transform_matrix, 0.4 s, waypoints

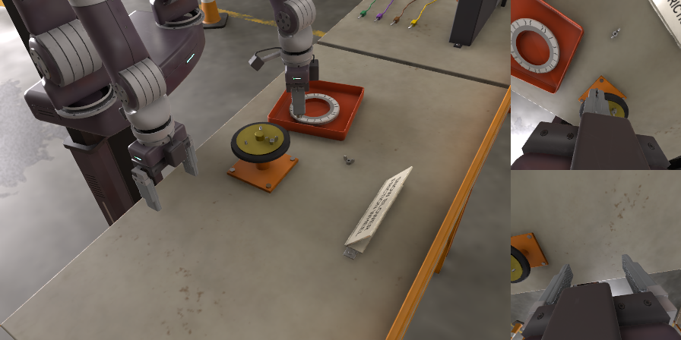R 305 -280 182, 0 0 -100, -19 -98 0, 94. L 434 59 154, 1 0 -100, 34 -94 0, 3. Base. Camera 724 -712 750, -35 63 -69, 91 40 -9
right matrix: 0.981 -0.192 0.004 0.305 -0.192 -0.981 -0.002 -0.280 0.005 0.001 -1.000 0.182; gripper: 0.094
left matrix: 0.940 0.340 0.014 0.434 0.340 -0.941 0.001 0.059 0.014 0.004 -1.000 0.154; gripper: 0.003
base: 0.000 0.000 0.000

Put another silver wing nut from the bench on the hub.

right matrix: 0.982 -0.189 0.011 0.305 -0.189 -0.982 0.002 -0.280 0.010 -0.004 -1.000 0.182
left matrix: 0.828 0.560 0.006 0.359 0.560 -0.828 -0.004 0.027 0.003 0.006 -1.000 0.154; gripper: 0.000
